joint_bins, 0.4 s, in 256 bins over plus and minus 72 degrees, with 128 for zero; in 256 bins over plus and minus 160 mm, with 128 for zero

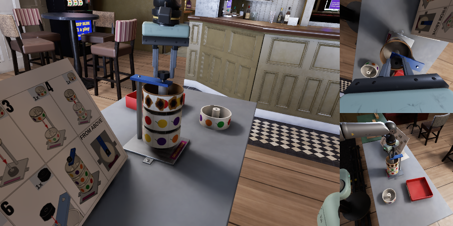R joints 17 25 19 75 -8 81 -115, 590 -36 232, 0 1 -100, 89 45 1, 30. Torso joints 452. Camera 350 503 410, 33 -83 -45, -92 -40 5

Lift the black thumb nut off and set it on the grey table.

128 128 128 125 128 131 128 0 128
